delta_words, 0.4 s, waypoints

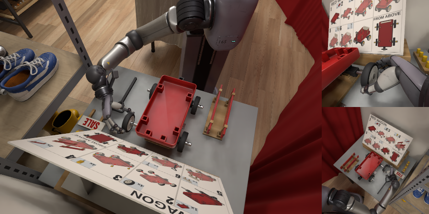R -124 600 300, 80 53 -30, -35 0 -94, 65, tips 12 1 105, 18 79 106, 3 79 105, -10 74 102. Base. Camera 653, 0 86 51, 100 0 0

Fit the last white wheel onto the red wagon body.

R right 12 down 1 near 5 tipaway 0 close 15t502526499i499483500m500491499r500500500 B500500500
